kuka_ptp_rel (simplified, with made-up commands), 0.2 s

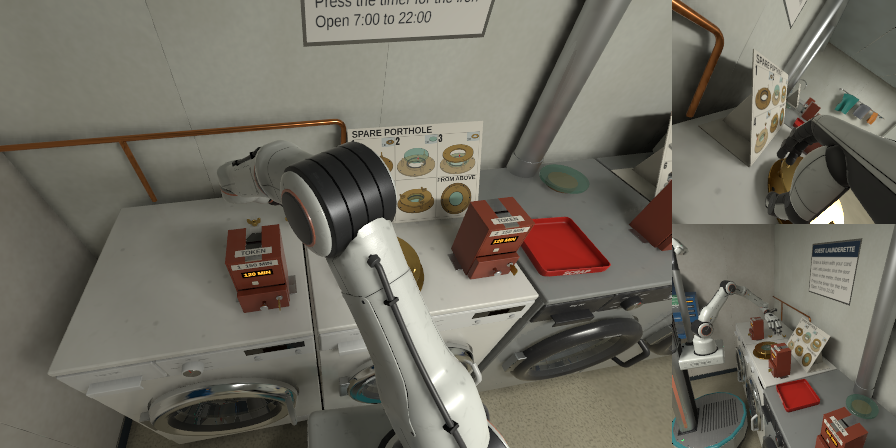R joints -30 37 89 -84 101 100, 651 98 964, 10 -32 -94, 16 -93 34, 60, tips 21 26 177, 34 107 178, 9 107 178, -14 58 94, -30 55 85. Torso joints 519. Base. Head -6 46. Camera 22 150 1587, 69 -7 -72, -10 -99 0

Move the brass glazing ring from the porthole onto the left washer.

PTP_REL {A1 1.94, A2 4.03, A3 -5.92, A4 -0.43, A5 14.46, A6 -1.38}
GRIP(60.4)
